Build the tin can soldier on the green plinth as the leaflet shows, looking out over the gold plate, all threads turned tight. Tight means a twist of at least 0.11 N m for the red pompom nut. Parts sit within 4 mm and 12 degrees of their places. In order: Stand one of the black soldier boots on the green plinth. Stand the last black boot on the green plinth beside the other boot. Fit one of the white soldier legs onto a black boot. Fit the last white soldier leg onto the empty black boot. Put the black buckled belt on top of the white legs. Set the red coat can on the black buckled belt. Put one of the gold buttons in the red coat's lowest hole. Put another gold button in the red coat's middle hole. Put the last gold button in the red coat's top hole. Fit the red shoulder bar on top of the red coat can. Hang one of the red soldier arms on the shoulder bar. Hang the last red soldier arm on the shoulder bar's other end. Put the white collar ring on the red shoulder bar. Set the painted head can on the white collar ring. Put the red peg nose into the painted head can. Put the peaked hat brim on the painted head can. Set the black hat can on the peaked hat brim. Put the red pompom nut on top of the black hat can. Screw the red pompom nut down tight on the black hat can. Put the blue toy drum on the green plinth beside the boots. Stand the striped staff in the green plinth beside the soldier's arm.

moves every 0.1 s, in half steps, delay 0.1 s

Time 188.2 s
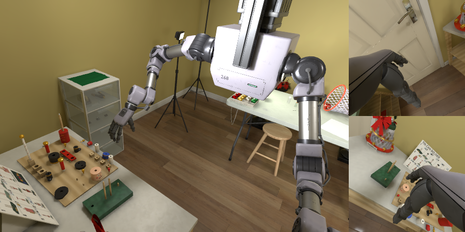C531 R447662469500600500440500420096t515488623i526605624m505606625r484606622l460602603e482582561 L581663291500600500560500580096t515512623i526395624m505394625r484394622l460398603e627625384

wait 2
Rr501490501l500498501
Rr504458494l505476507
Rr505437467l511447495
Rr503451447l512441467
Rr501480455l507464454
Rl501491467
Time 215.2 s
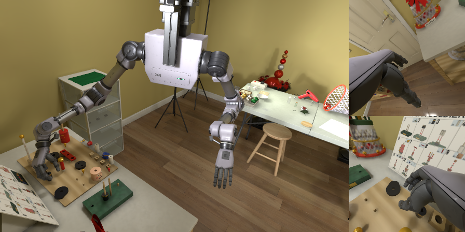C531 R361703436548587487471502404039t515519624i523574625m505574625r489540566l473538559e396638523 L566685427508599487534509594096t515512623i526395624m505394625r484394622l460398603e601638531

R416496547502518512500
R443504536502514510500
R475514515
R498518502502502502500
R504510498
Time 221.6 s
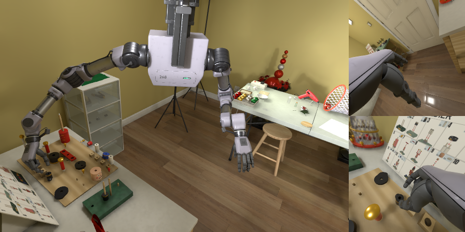C531 R348703442542591496480504402022t515520624i523572625m505544574r489540566l473538560e373607514 L597685453512599491500509600096t515512623i526395624m505394625r484394622l460398603e593638563

hold
hold
hold
R502514500
R504528500500498500500
R508540498500498500500
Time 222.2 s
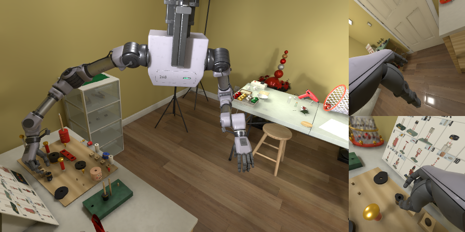C531 R348705442542591496480504402022t515520624i523572625m505544574r489540566l473538560e375611513 L597685453512599491500509600096t515512623i526395624m505394625r484394622l460398603e593638563

R508542498
R508536498
R506526500
R502514500
hold
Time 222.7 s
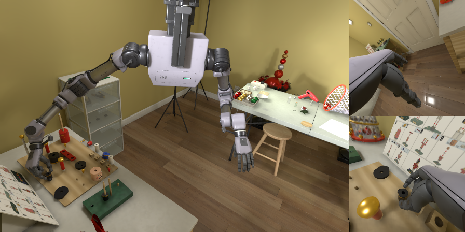C531 R350714442542591496481504402022t515520624i523572625m505544574r489540566l473538560e379619510 L597685453512599491500509600096t515512623i526395624m505394625r484394622l460398603e593638563

hold
R500500500t500502500i500499500
Rt500505500i500496500
Rt500505500
Rt500504500i500496500
Rt500504500i500496500
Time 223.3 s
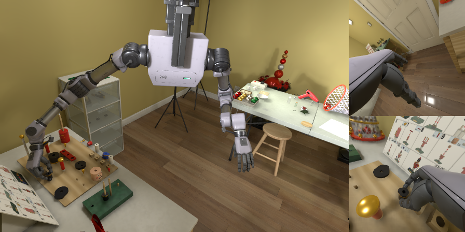C531 R350714442541591496481504402015t515525624i522568625m505544574r489540566l473538560e380619510 L597685453512599491500509600096t515512623i526395624m505394625r484394622l460398603e593638563

Ri500496500
Rt500504500i500496500
Ri500496499
Rt501513497i499488496m500500497r500500497l500500498
Rt502521493i498480492
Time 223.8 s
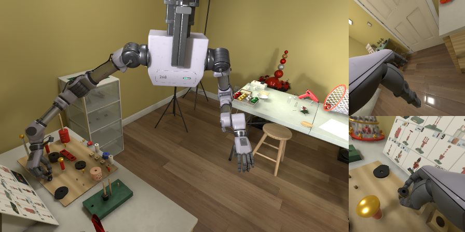C531 R350714442541591496481504402011t515528625i522564625m505544573r489540565l473538559e380619510 L597685453512599491500509600096t515512623i526395624m505394625r484394622l460398603e593638563

Rt503522492i499480492m500500497r500500497l500500497
Rt504522493i498478492m500500497r500500497
Rm500500497r500500497l500500498
Rm500500497r500500497l500500498
Rt505522493m500500497r500501497l500500498
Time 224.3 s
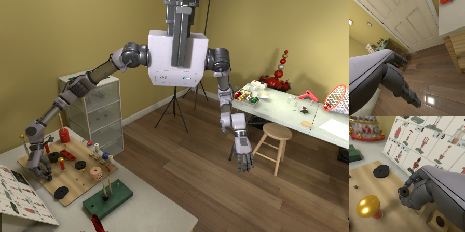C531 R350714442541591496481504402009t513529624i522564625m505544568r489540560l473538555e380619510 L597685453512599491500509600096t515512623i526395624m505394625r484394622l460398603e593638563

R500498500
R500482500m500500497r500501498l500501498
R502464494
R509444468500500506500t506522493m500501497r500501498l500501498
R524430437500498512500
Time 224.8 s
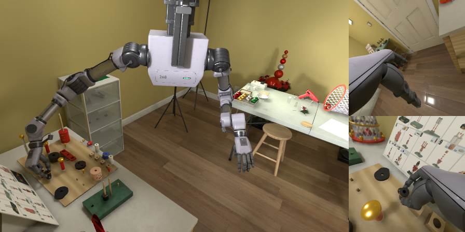C531 R351707439540592496481504402009t513529624i522564625m505544564r488541557l473539553e375612514 L597685453512599491500509600096t515512623i526395624m505394625r484394622l460398603e593638563

R535424423498498514500
R539426425498498514500r500501499l500501499
R538432433498498514500
R536438439498500514500
R536438445496500514500
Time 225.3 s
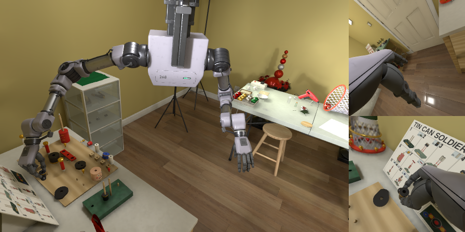C531 R359690422528596496483501401010t514529624i522564625m505545563r488543555l472540551e370600513 L597685453512599491500509600096t515512623i526395624m505394625r484394622l460398603e593638563

R538436445496498514500
R544428439497498518500
R550420436497498522500
R556410432495498524500
R558406430495498526500
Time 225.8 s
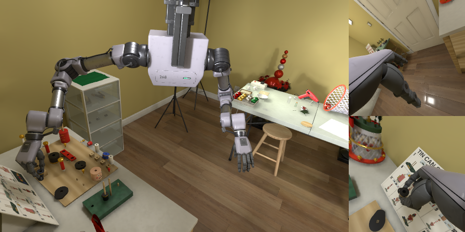C531 R370670406511599494485496401010t514529624i522564625m505545563r488543555l472540551e368595511 L597685453512599491500509600096t515512623i526395624m505394625r484394622l460398603e593638563

R560408434495496528500
R564408438495496528500
R568404442495496530500t506522492i498478491l500501500
R572404448497496534500
R573410460497496534500
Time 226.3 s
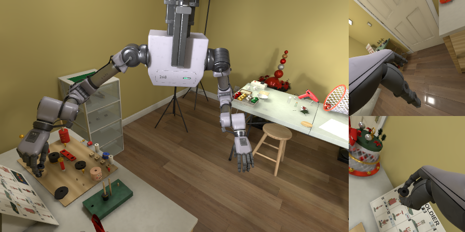C531 R388641387481598489491487401010t514529624i522564625m505545563r488543555l472540551e390629491 L597685453513599491500509600096t515512623i526395624m505394625r484394622l460398603e593638563

R573420474497496534500
R562442498497496530500
R545468518499496524500
R521488517500498514500
R508500506
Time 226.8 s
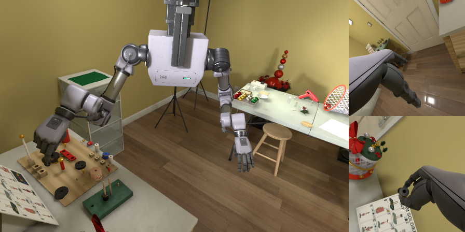C531 R401626386460590485497482402010t515529624i522564625m505545563r488543555l472541551e416641476 L597685453512599491500509600096t515512623i526395624m505394625r484394622l460398603e593638563

hold
R500502500502500500500
hold
hold
hold
